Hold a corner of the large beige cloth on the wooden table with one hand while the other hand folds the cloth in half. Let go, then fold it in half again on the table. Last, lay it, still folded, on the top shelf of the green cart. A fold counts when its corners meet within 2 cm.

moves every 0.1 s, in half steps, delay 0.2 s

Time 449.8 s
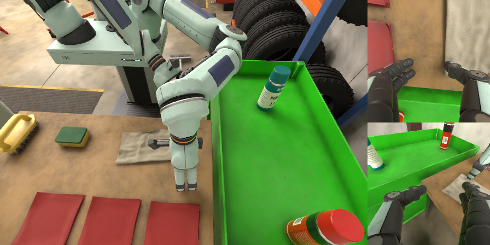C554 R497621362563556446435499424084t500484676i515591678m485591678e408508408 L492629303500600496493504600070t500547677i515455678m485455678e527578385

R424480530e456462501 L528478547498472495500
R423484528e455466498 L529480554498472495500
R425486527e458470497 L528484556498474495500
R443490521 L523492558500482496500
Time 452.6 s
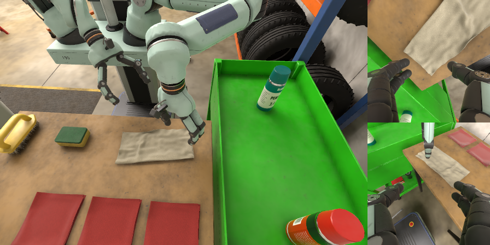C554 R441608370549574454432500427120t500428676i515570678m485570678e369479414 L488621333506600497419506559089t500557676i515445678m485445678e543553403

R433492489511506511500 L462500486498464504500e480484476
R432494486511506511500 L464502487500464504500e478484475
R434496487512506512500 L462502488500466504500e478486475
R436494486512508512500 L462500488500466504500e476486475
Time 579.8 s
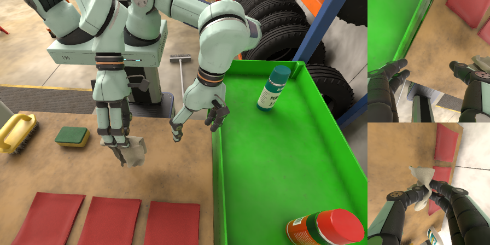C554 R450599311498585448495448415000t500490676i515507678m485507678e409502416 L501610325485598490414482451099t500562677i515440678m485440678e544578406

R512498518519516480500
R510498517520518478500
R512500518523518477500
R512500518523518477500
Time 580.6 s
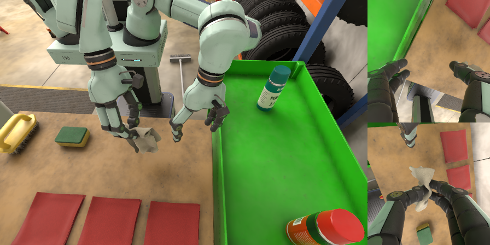C554 R456599319514595471462479410000t500489676i515507678m485507678e399501407 L500610325485598490414482451099t500562677i515440678m485440678e544578406

R510500517520518478500
R511500520522518479500i500479489
R510500517523518482500
R508504517526518485500
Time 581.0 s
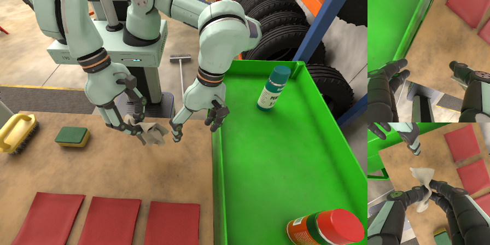C554 R458599323526595484448499414000t500489676i515507678m485507678e394500402 L501610325485598490414482451099t500562677i515440678m485440678e544578406

R507506518528518490500
R507506520529518493500
R506506518528518495500
R506506518528518495500
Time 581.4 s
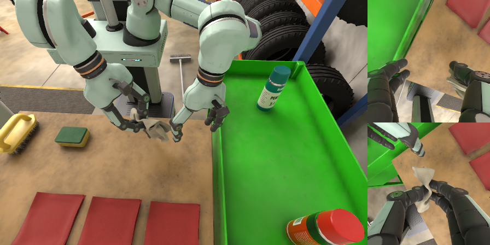C554 R460600326533594496439518423000t500489676i515507678m485507678e390502398 L501610325485598490414482451099t500562677i515440678m485440678e544578406

R505506519531518494500
R505506519531516494500
R504508517528516495500
R506506518527516494500
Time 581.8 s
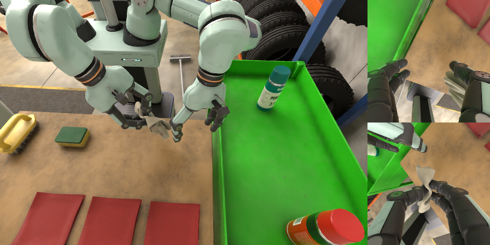C554 R462601331537592513430537439000t500489676i515507678m485507678e390507393 L501610326485598490414482451099t500562677i515440678m485440678e544578406

R503504514521512496500
R501502509514508497500
hold
hold
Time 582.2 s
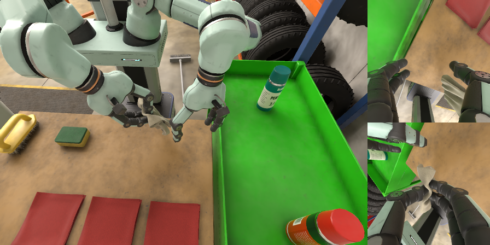C554 R463602335542587524426549454000t500489676i515507677m485507678e389512389 L500610325485598490414482451099t500562677i515440678m485440678e544578406

hold
hold
hold
R500500500
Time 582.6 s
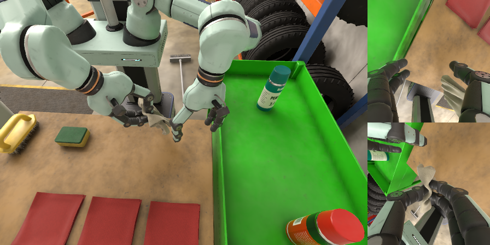C554 R463602335543587525425550456000t500490676i515507677m485507678e388513389 L501610325485598490414482451099t500562677i515440678m485440678e544578406

hold
hold
R494504498501500498500
R490510493502500494500
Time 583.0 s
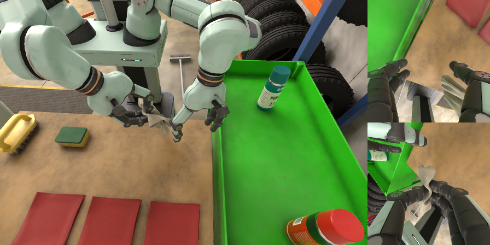C554 R463602335543587525425550455000t500490676i515507677m485507678e388513389 L501610325485598490414482451099t500562677i515440678m485440678e544578406

R479518489506502492500
R472526484507500488500
R465532481508500486500
R463534480507500488500
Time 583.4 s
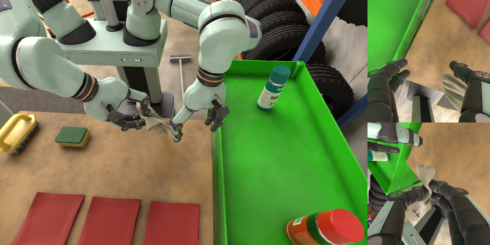C554 R461604334545585527427553457000t500489676i515507677m485507678e386514387 L501610325485598490414482451099t500562677i515440678m485440678e544578406

R465534481
R467536481502500496500
R467536481
R464536478501500498500
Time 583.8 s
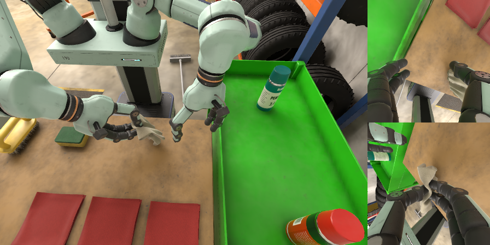C554 R453612329552580531431560459000t500489676i515507677m485507678e379520380 L500610325485598490414482451099t500562677i515440678m485440678e544578406

R464532478
R463534480
R465532481
R465530481
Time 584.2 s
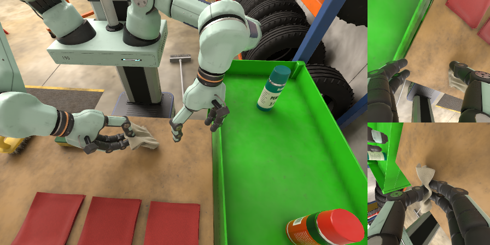C554 R446619325553579531432561460000t500489676i515507677m485507678e375526376 L500610325485598490414482451099t500562677i515440678m485440678e544578406

R465528481
R465526481
R467524481
R468522482
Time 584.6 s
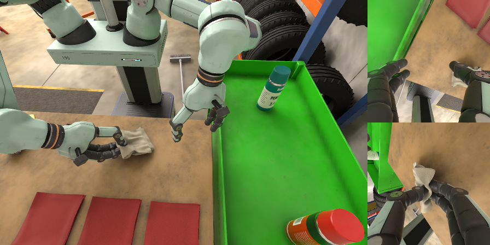C554 R439625321552579531432561460000t500489676i515507677m485507678e372531373 L501610325485598490414482451099t500562677i515440678m485440678e544578406

R476516485
R482512490
R492506494
hold
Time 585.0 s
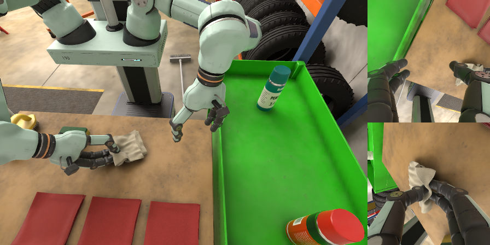C554 R432630317553579531432561460000t500489676i515507677m485507678e369536371 L500610325485598490414482451099t500562677i515440678m485440678e544578406

hold
hold
hold
hold
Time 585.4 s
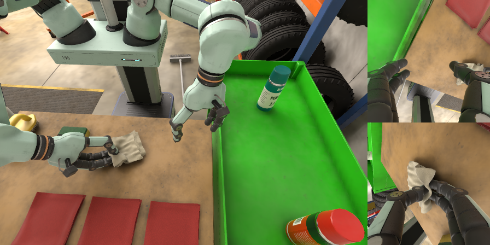C554 R431631316552579531432561460000t500489676i515507677m485507678e368537370 L501610325485598490414482451099t500562677i515440678m485440678e544578406

hold
hold
R501498503
Rt500518490i500487493m500487493
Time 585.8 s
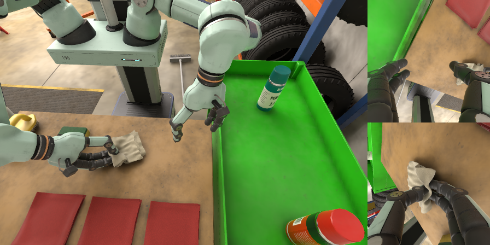C554 R431631316552579531432561460000t500489676i515507677m485507678e368537370 L501610325485598490414482451099t500562677i515440678m485440678e544578406

R504496502t500497498i500508499m500508499
R504496502t500478500i500523500m500522500
R506496502t500473501i500526501m500525501
R505496504t500478502i500522501m500523501
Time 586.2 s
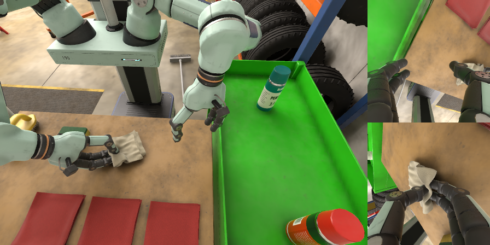C554 R432630317552579531432561460000t500488675i515510677m485510677e368537370 L501610325485598490414482451099t500562677i515440678m485440678e544578406

R503498503t500491501i500516501m500516501
R501502503i500514501m500514501
R500504500i500512502m500512502
R500504500i500512502m500512502
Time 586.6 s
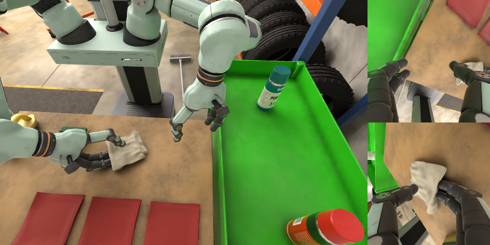C554 R433628318553579531432561460045t500463677i515530677m485530677e369535371 L501610326485598490414482451099t500562677i515440678m485440678e544578406

R498502499i500511502m500511502
R496498498i500511502m500511502
R491492496
R487484494
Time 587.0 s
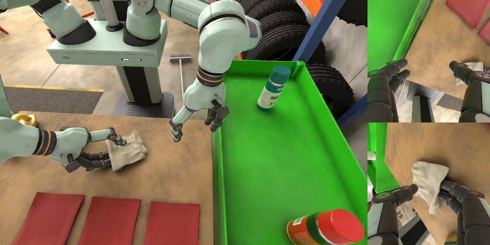C554 R434628318553579531432561460050t500463677i515535677m485535677e369535371 L500610326485598490414482451099t500562677i515440678m485440678e544578406

R485476496i500504501
R484470497498500504500i500496500m500496500
R480466502494500508500i500493499m500493499e506454518
R475460507492500514500i500493499m500493499
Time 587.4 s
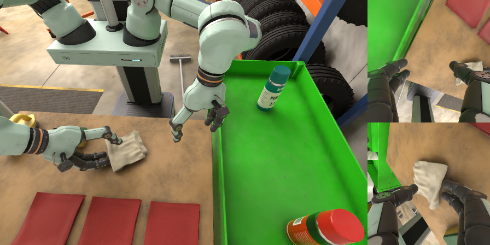C554 R431623317552579531432561460058t500463677i515544679m485543679e368533372 L500610325485598490414482451099t500562677i515440678m485440678e544578406

R474456511490500518500
R473458512490500518500
R478464510491500516500
R483472508494500513500i500499500
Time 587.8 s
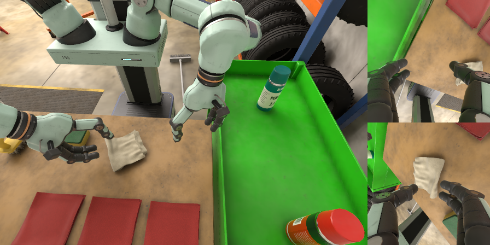C554 R427616318546585526427553457051t500463677i515537678m485537678e369521376 L501610326485598490414482451099t500562677i515440678m485440678e544578406

R489484504497498507500
R495494502
hold
hold
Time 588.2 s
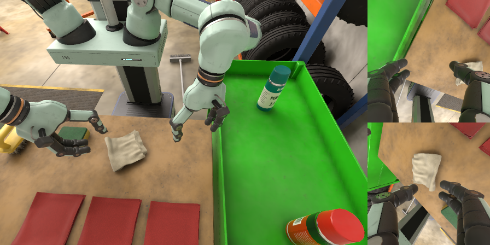C554 R423610319538590522423544454051t500463677i515536678m485536678e370512381 L501610326485598490414482451099t500562677i515440678m485440678e544578406

hold
Le505486504
Le512464512
Le515452515
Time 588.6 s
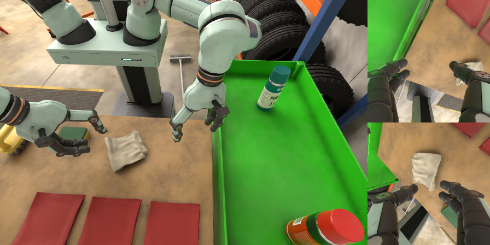C554 R423610320538590522423544454051t500463677i515536678m485536678e370512381 L500610325485598490414482451099t500562677i515440678m485440678e544578406

Le513452514
Le513448516
Le511446515
Le507444514
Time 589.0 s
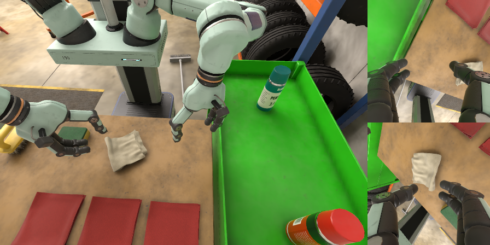C554 R423611320538590522423544454051t500463677i515536678m485536678e370513381 L500610325485598490414482451099t500562677i515440678m485440678e546570409

Le505444513
Le503446512
Le500440511
Le496440509
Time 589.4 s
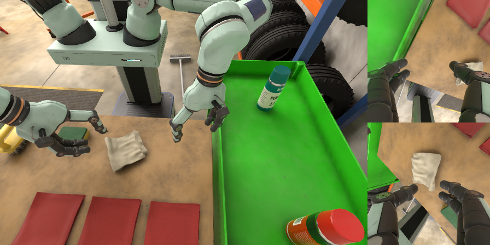C554 R423610319538590522423544454051t500463677i515536678m485536678e370513381 L501610325486598490414482451099t500562677i515440678m485440678e548558411

Le494442508
Le492442508
Le489442506
Le487444505
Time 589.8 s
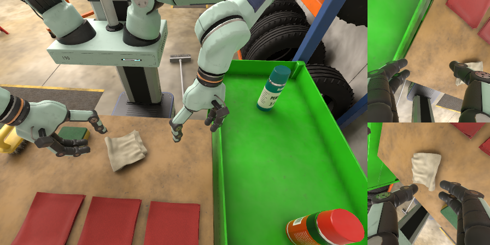C554 R423610320538590522423544454051t500463677i515536678m485536678e370513381 L501610325485598490414482451099t500562677i515440678m485440678e547545413

R500500500 Le483442504
L500498500e481442503
Le480446502
hold
